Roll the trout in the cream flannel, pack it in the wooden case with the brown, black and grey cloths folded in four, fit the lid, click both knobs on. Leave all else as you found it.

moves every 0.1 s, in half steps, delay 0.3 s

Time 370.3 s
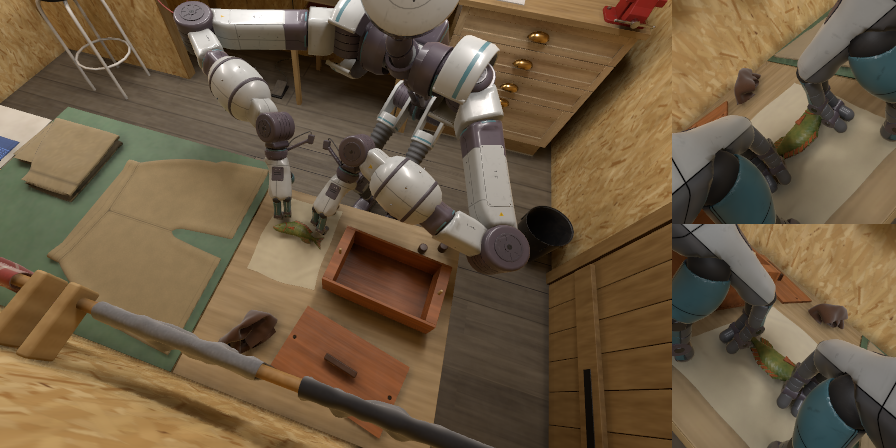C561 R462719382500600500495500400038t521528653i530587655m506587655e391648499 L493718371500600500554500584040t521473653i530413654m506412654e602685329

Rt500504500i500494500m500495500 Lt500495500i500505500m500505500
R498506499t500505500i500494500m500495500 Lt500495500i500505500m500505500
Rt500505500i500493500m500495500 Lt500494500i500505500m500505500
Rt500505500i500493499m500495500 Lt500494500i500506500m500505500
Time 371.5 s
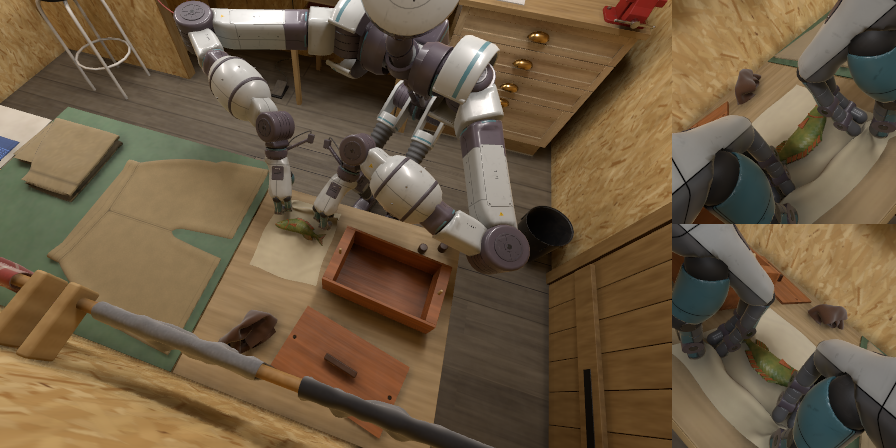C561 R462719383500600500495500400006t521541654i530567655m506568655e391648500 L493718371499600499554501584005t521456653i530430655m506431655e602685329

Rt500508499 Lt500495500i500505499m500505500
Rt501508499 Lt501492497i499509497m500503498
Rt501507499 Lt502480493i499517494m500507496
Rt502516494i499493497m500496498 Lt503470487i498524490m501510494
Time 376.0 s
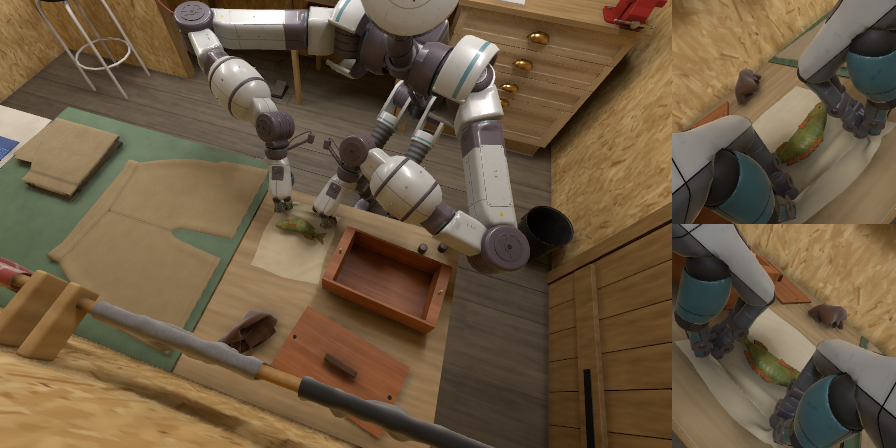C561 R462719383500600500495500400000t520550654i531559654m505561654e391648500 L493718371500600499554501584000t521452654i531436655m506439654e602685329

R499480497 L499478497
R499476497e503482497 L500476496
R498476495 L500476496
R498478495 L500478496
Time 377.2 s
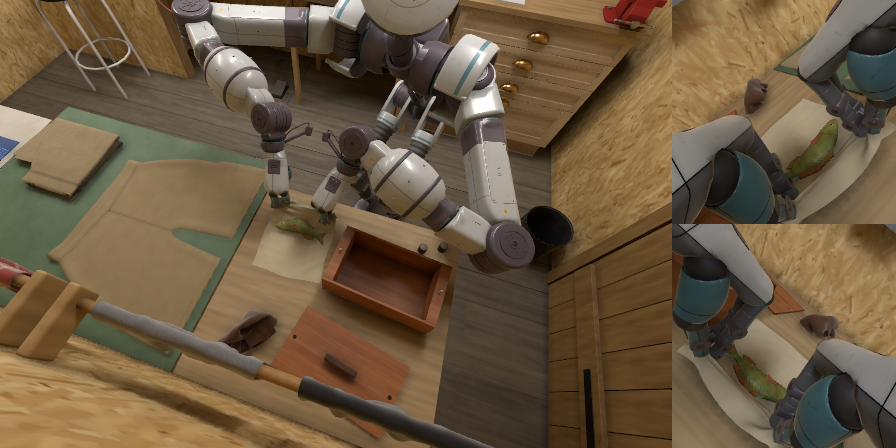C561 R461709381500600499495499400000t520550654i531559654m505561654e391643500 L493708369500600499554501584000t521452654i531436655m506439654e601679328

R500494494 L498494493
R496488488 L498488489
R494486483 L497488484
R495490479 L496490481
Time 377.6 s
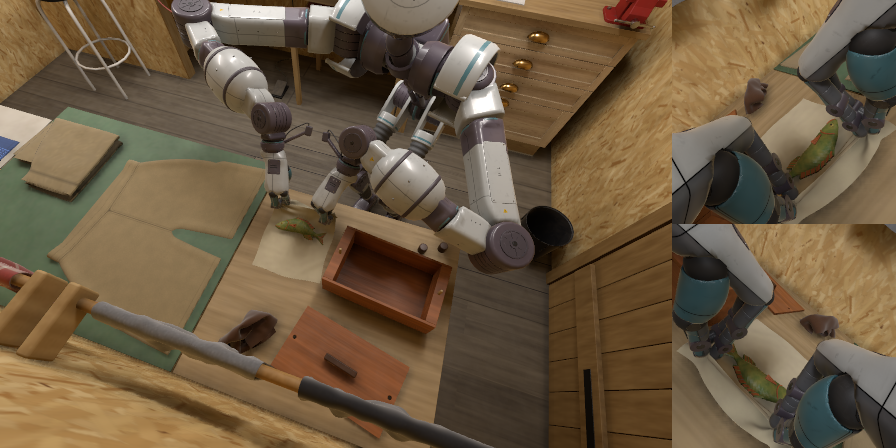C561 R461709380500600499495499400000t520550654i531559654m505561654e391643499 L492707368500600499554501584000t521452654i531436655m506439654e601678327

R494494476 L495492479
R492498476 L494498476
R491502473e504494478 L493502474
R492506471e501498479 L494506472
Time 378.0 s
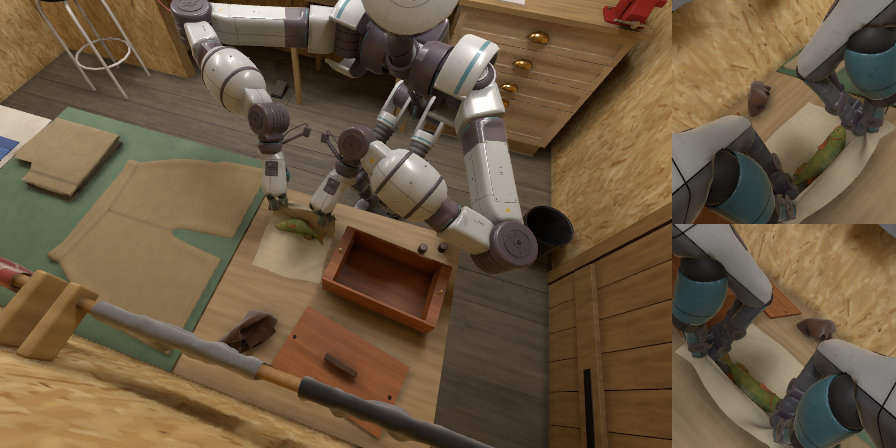C561 R460707376500600500495500400000t520550654i531559654m505561654e391642496 L492706365500600499554501584000t521452654i531436655m506439654e602677327

R492508471e501500479 L494508472e511500498
R493512474 L493512474
R492508476 L493510478
R494516483 L495516485
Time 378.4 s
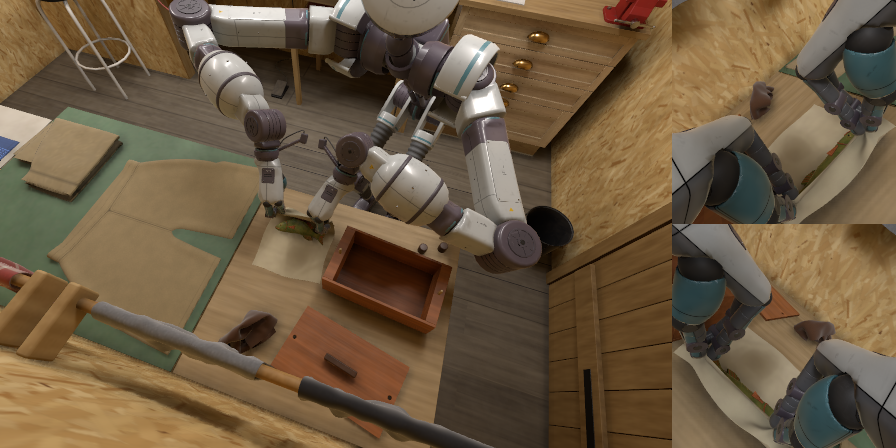C561 R458708370501600500495500400000t520550654i531559654m505561654e392642491 L490707359500600499554500584000t521452654i531436655m506439654e604677327

R493514485 L495514485
R494512487 L497512486
R498508493 L498508493
hold
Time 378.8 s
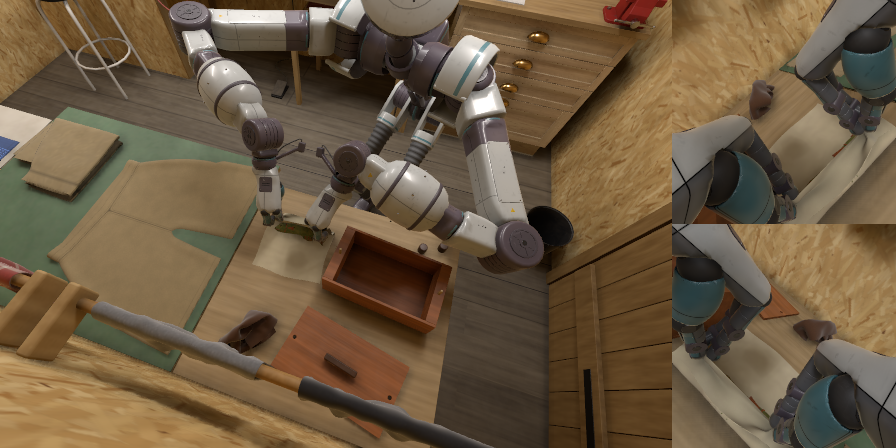C561 R456711365500600500495500400000t520550654i531559654m505561654e392643488 L489710354500600499554501584000t521452654i531436655m506439654e606678327

hold
hold
hold
Rt504526489i498487494m501495496 Lt503473489i497518492m500505496
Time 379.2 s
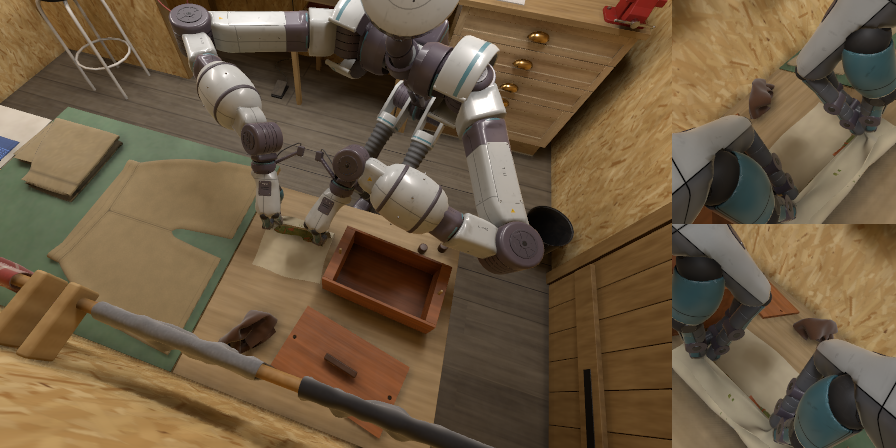C561 R456711364500600500495500400000t520550654i531559654m505561654e392643487 L488710354500600499554501584000t521452654i531436655m506439654e606679328

Rt502502497i499506500m500512500 Lt501495496i498495500m499488500
Rt501478500i501531503m500531502 Lt501522500i500475500m500470501
Rt502468500i501531501m500533501 Lt502532501i502470500m500467502
Rt501470501i500522500m501521500 Lt501531501i501478499m501478500
Ri499513498m501510499 Lt500515500i500487499m500489500
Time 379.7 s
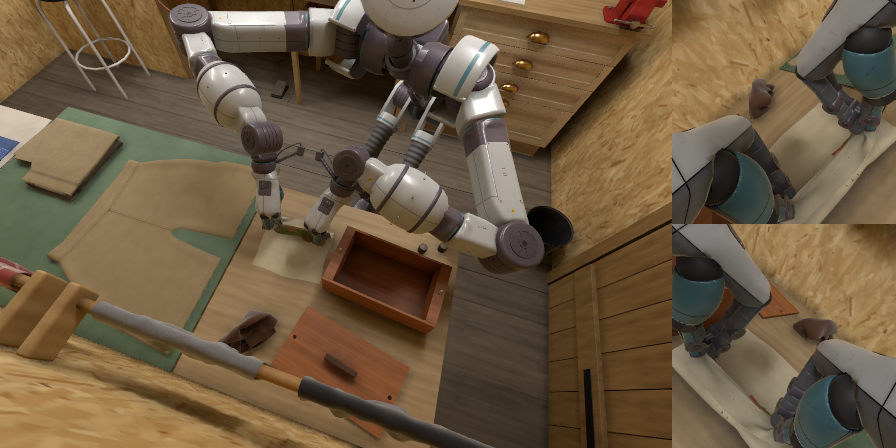C561 R456711364500600499495499400004t521547652i530569655m505574655e392643487 L489710354500600499554501584005t521453652i529428656m505426654e606679328

Ri499508499 Lm500496499
Lm500498500
Lt500499500
hold
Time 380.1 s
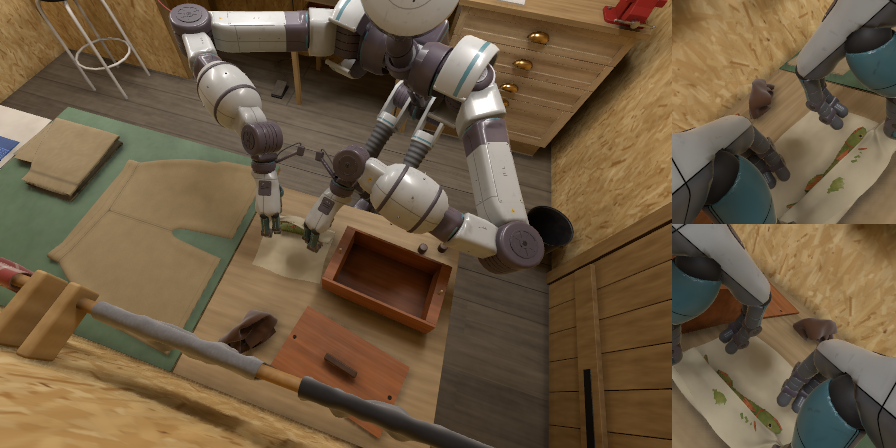C561 R456711364500600499495499400059t521518653i530596655m506597655e392643487 L489710354500600499554501584060t522483653i530403655m506402655e606679328

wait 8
R494500500496500500500 L506500496497500501500
R487502501491500501500 L513502494494500504500
R482504502491500501500 L515506493492500505500
R483508500489500500500 L515508493491500507500
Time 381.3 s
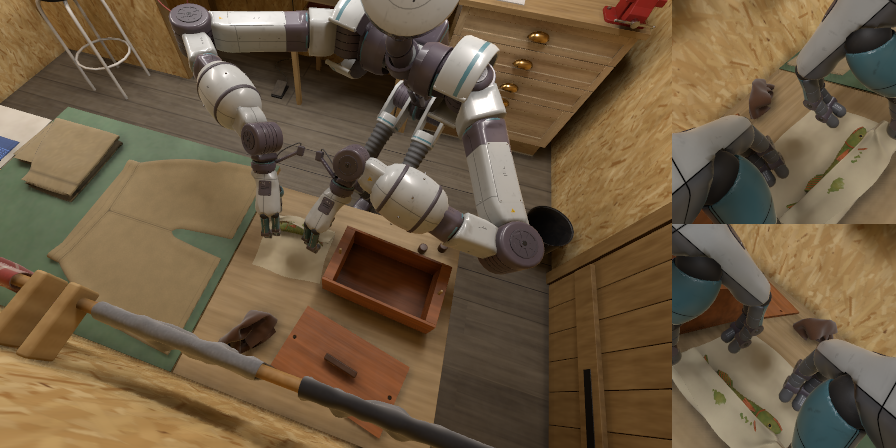C561 R455711364500600498495498400061t521517653i530598655m506598655e392644488 L489710353499600498554502584060t522482653i529402655m506402655e607679328

R489512500489500500500 L513510494491500507500
R494514500491500501500 L507514498492500505500
R496516499 L503516499
R498520499497500501500 L501520498e504502501
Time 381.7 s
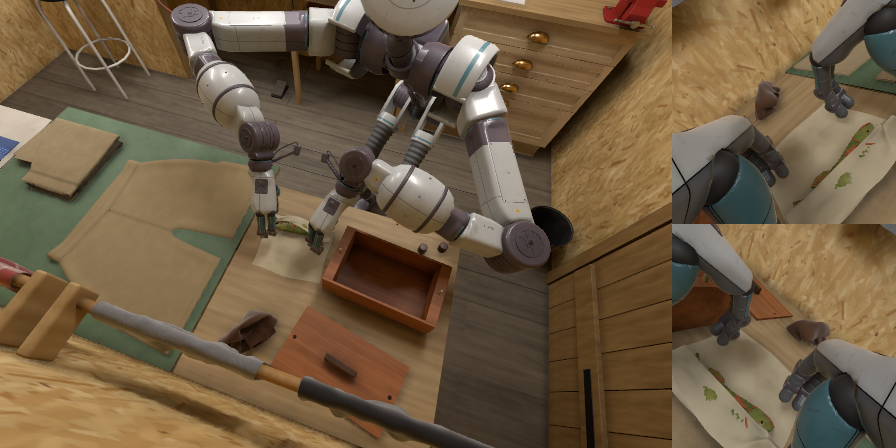C561 R452713364500600491495491401061t521517653i530598655m506598655e391647493 L492712352494600492554510584060t522482653i529402655m506402655e613680329

R499518497 L499520497
R500516500 L500516500
R500510500t500501500
L500504500
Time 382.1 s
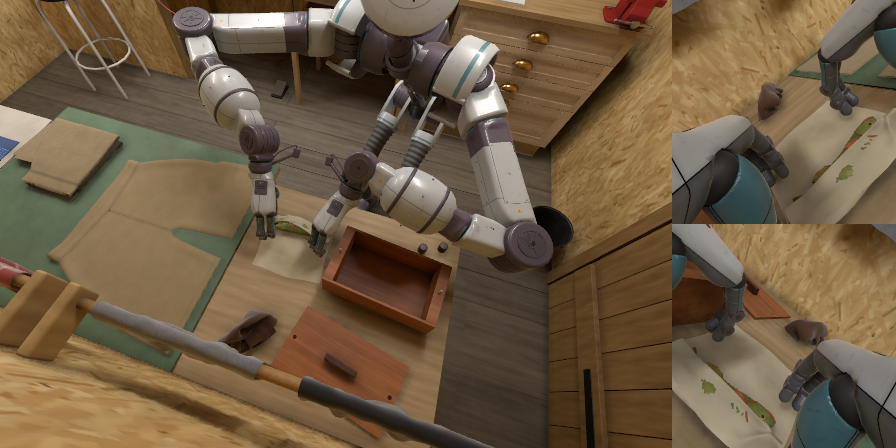C561 R452716364499599488495488401061t521517653i530598655m506598655e391650494 L492716351494599490554512583060t522482653i529402655m506402655e614681329

Lt500501500
R500502500
hold
L500502500t500501500
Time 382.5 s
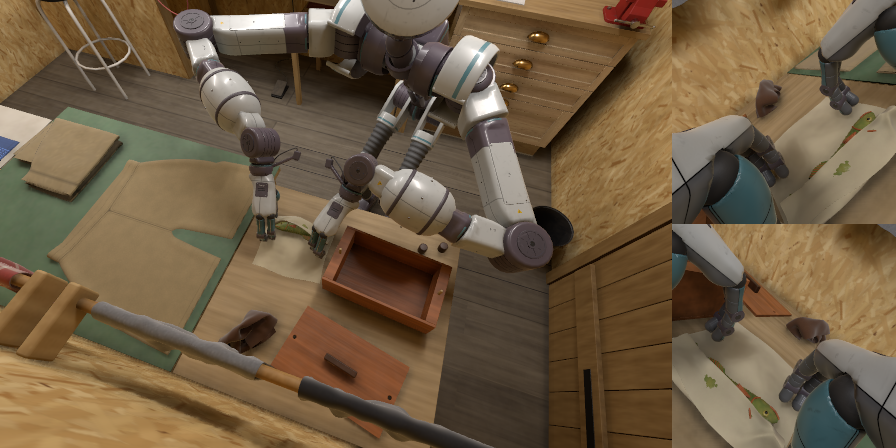C561 R452718364499599488495488401060t521518653i530598655m506598655e391651494 L492717351494599490554512583059t521482653i529402655m506402655e614682329

R499502497 L499502497
R497502492 L497502492
R494502487e502494490 L497502486t500501500
R494502483 L496502483
R494502483 L494502481
R494502483 L494502481
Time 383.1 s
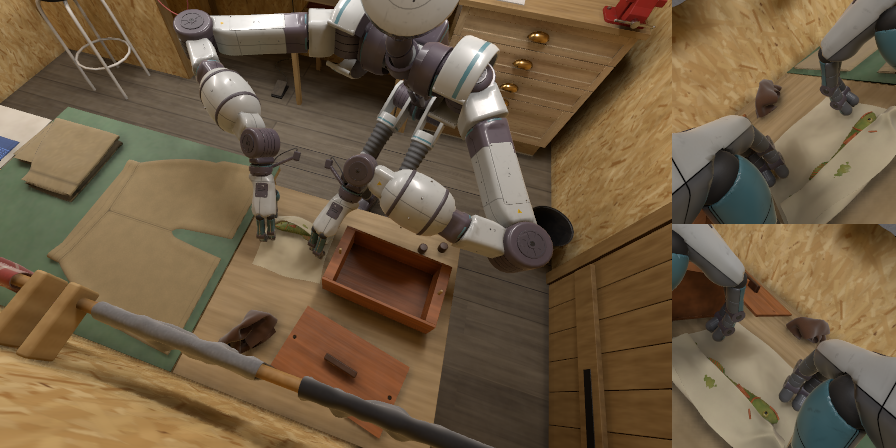C561 R451718362499599488495488401060t521518653i530598655m506598655e391650493 L492717350494599490554512583061t521483653i529402655m506402655e615682329

R495502485 L494502481t500499500
R497502486 L496502483
R495502490 L496502488
hold
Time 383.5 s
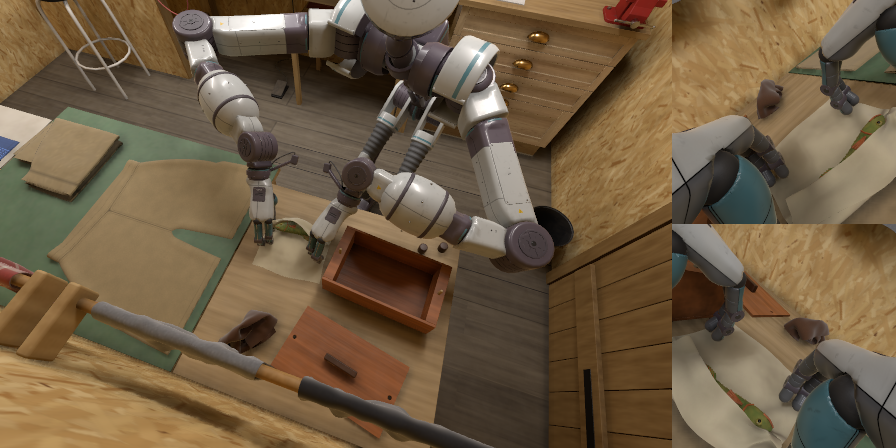C561 R450718359499599488495488401060t521518653i530598655m506598655e391650490 L491717346494599490554511583061t521483653i529402655m506402655e615681329

R498502499 Lt500498500
hold
Rt500500501
R500498500t500503500i500496500m500496500 L500498500t500496500i500504500m500504500
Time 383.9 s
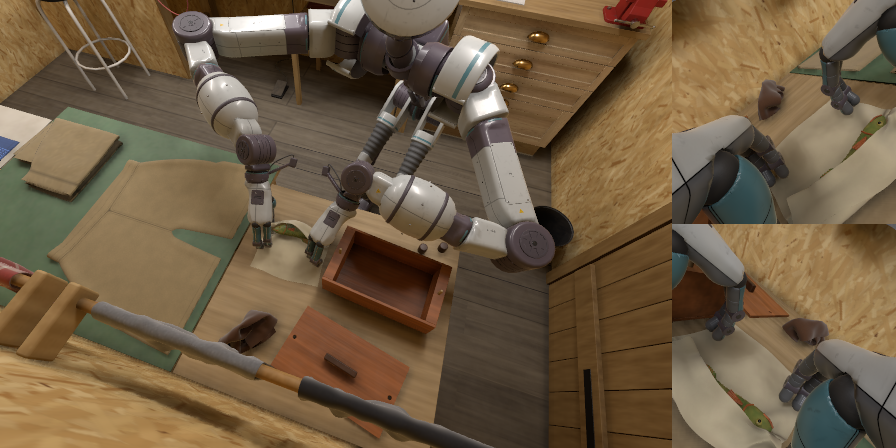C561 R450718358499599488495488401060t522518653i530598655m506598655e392650489 L490717345494599490554512583060t522483653i529402655m506402655e615681329

R500492500t500507500i500493500m500492500 L500492500t500493500i500507500m500507500
R498488499t500510500i500490500m500490500 L499488497t500491500i500510500m500510500
R498486499t500510500i500495500m500494500 L500486500t500490500i500506500m500505500
R500490500503502499500t500504500i500495500m500495500 L500490500503500499500t500497500i500506500m500505500
R498496499507504498500t500499500i500499500m500499500 L501496498506498496500t500497500m500503500e495488496
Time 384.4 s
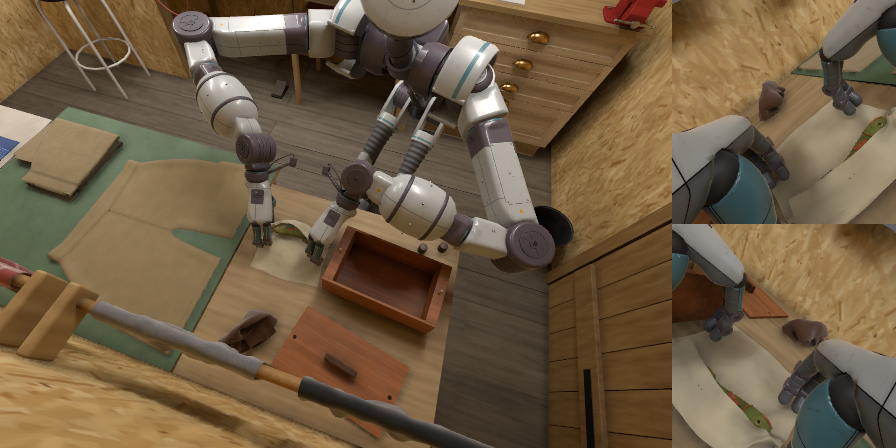C561 R449716358499599488495488401043t522526654i530590655m506589655e392649489 L490715345494599490554512583044t522475653i529410655m506410655e615681329

R497498497511506500500t500505499i500494499m500496499 L500500494508496495500i500504499
R494500498513506499500t500501500i500498500m500499500 L500502494511496493500t501488498i500508498m500504499
R496502499511504498500t500505499i500497499m500498499 L500502494511496493500t500498500i500499500m500501500
R498504499508502501500t499499500i500501500m499501500 L500504496506498496500
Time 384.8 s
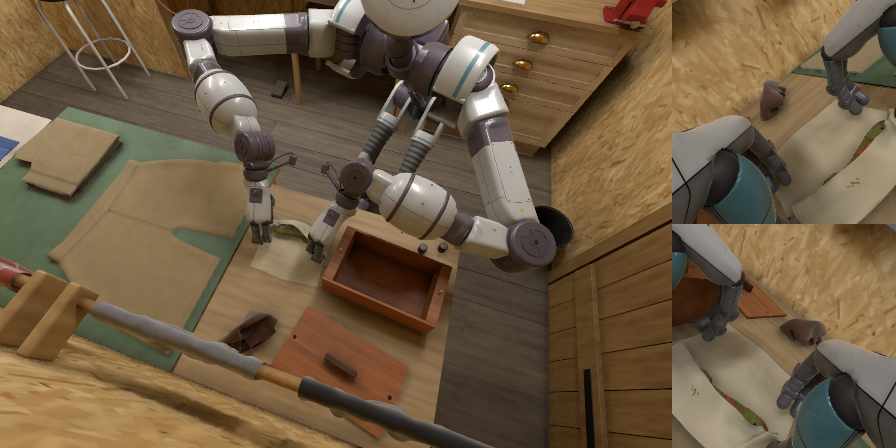C561 R449715358500600493492493401037t522529653i529587655m506586655e392647487 L490714344496600494553508585036t522471653i529415655m506414655e614679329

R500508500504502501500 L500508500503500497500
R500512500e502496494 L500512500m500499500
R500516500e501498496 L500516500
R500514500500500500500e501506496 L500516500
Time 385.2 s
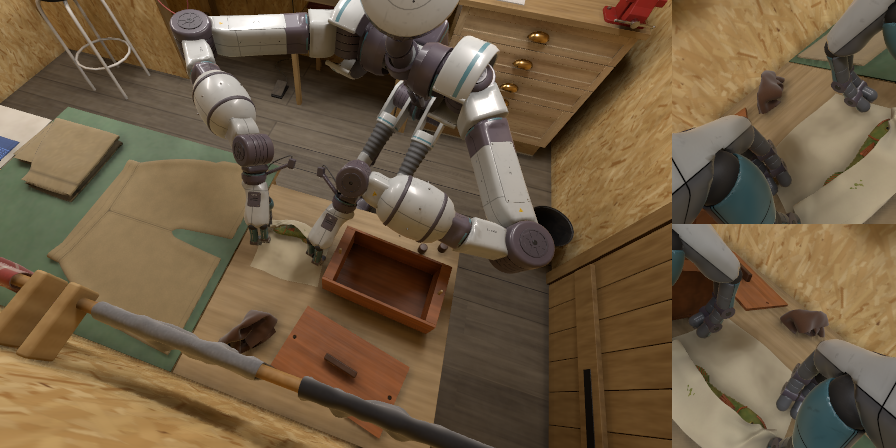C561 R449717358500600499490499401035t521530653i529585654m505586654e393646484 L491716344500600500552500586034t522469653i529414655m506415655e613679328

R502512501 L500512500
R500506500 L500506500t500501500
hold
hold
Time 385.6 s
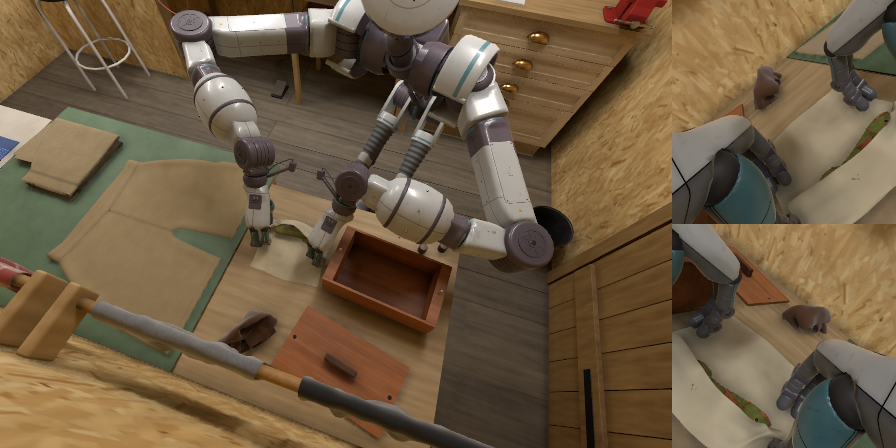C561 R449719358500600499490499401035t521530653i529585654m505586654e393647484 L490718344500600500552500586035t522470653i529414655m506414654e613680329

R501502503t501497500i500503500m500502500 L501506503t500503500i501499500m500498500
R502502505t501493500i500506500m500506500 L500506504t500507500i501495500m500495500
R502502505t501488500i500509500m500509500 L502506507t500512500i501490500m500492500
R502502505t500484500i500510500m500510500 L501506509t500516500i500486500m500490500
R502502505t500482500i500511500m500511500 L501506509t500518499i500483499m500489500
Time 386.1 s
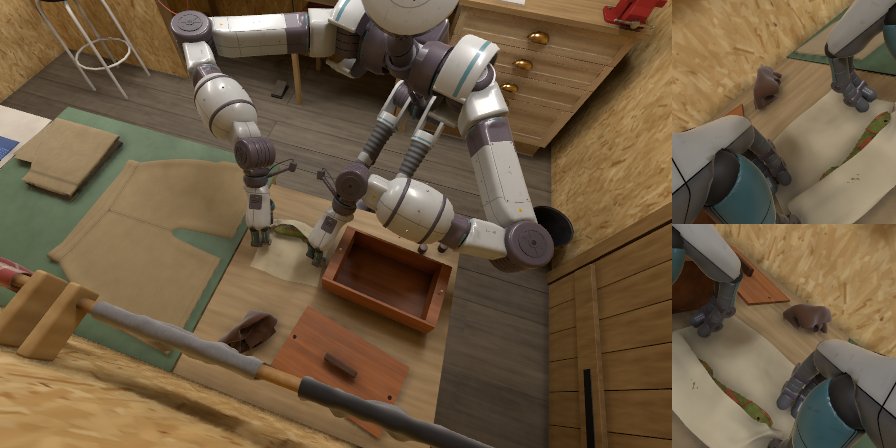C561 R449719359500600499490499401043t522527653i530590654m505590654e393647484 L491718344500600500552500586040t521472653i530411655m506411654e613680329

R502502505t500481499i500511500m500511500 L502506507t500519499i500482499m500486500
R502502505t500485499i500511500m501514500 L502504505t500519499i500482499m500484500
R502502505t500487499i500510500m501515500 L502504507500500500500t500509501i500490500m500481500
R502502505t500494501i500510501m501517500 L502504507m500481499
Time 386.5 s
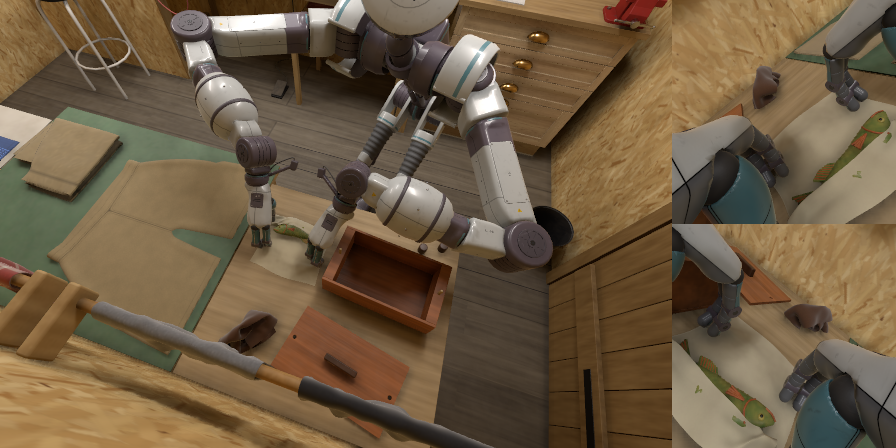C561 R450719360500600499490499401072t522509653i530602654m505601654e392647485 L491718346500600499552501586073t521491652i530394654m506400654e613681329

R502502505t500496501i500511500m500517499 L500504506t500502501i500497501m500481499
R502502505t500495501i500511500m500517499 L500504506t500506500i500494501m500483498
R502500505t500493500i500507500m500516498 L502502507t500510499i500492500m500485498
R502500505t500491499i500506500m500515499 L502502507t501513498i500492500m500487499
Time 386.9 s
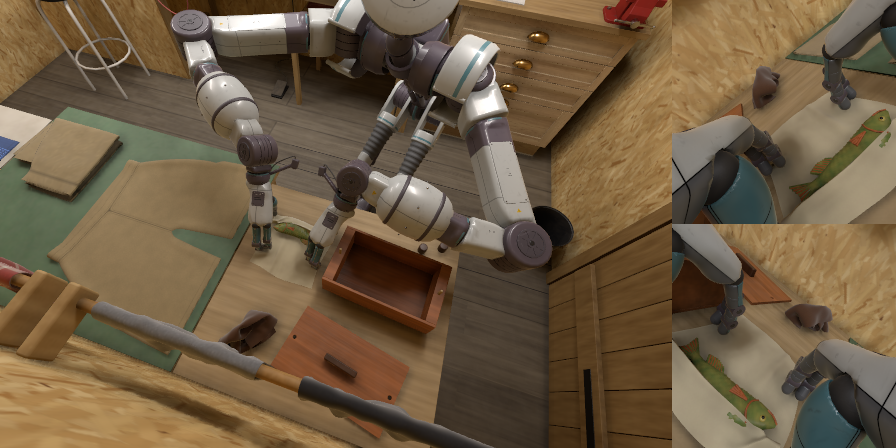C561 R450719361500600499490499401102t522496653i530616655m506621654e392647486 L491718347499600499552501586101t521501653i530383654m506377653e613681329

R502500505i500507499m500504501 L502502507t501511497i499492498m500499501
R502500505m500495502 L500500506t501505499i499494498m500507502
R502500505m500491501 L500500506t500499500m500509502
R503500508 L502502507t500497501i500499500m500507502
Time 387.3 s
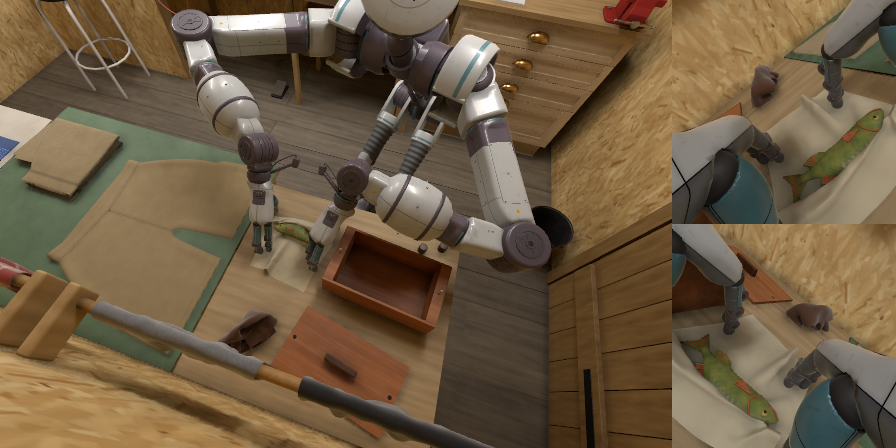C561 R451720362500600499490499401119t521487652i530628654m506638653e392647487 L492719349500600499552501586119t521517651i530371653m506362652e613681329

R503500508m500497500 L502502507500500500500i500501501m500505502
R502500505 L502502507
R502500505 L502502507i500502501m500504501
R502502505 L502504507
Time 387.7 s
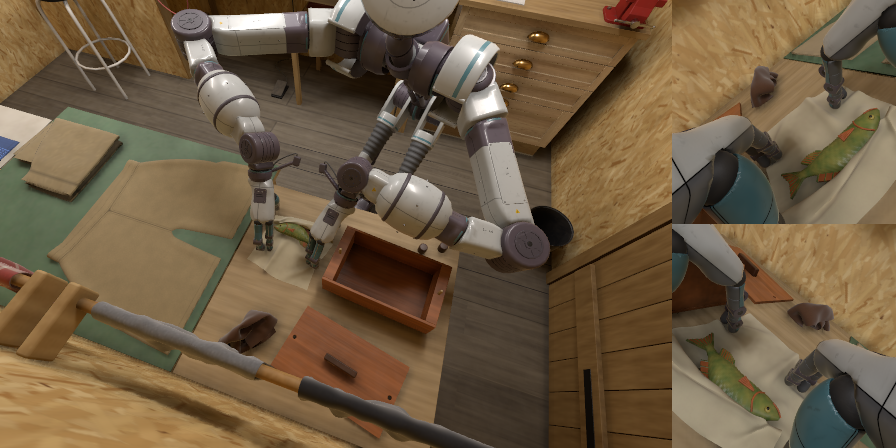C561 R451719364500600499490499401119t521486652i530628654m506631654e392648488 L492718350499600498552502586119t522514652i529368653m506368654e612682329

R502502505 L502504507
R502500505 L502504507
R502500505 L502504507m501503500
R502500505 L502504507
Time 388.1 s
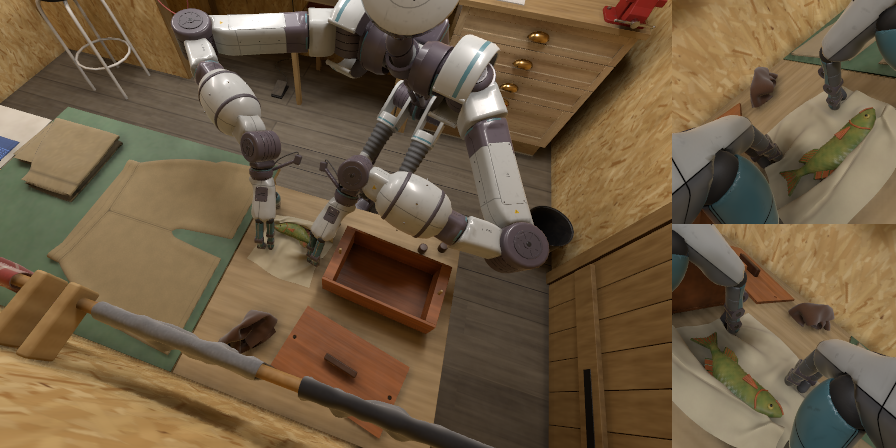C561 R452720365500600499490499401119t521486652i530628654m506631654e392648489 L492718351499600498552502586119t522514652i529370653m506370655e612682329

R502502507 L502504507
R502502507 L502502507m500502501
R502500505 L502502507
R504500506500500500500 L502504505
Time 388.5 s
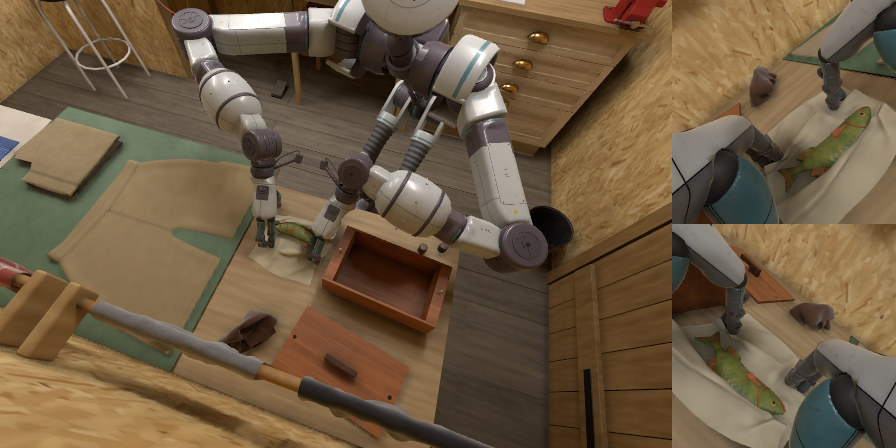C561 R452720366500600499490499401119t521486652i530628654m506630654e392648490 L492718353499600498552502586119t522514652i529370653m506371654e611682329

R504502506 L502504505
R502502505 L502504507
R502500505 L502504507
hold
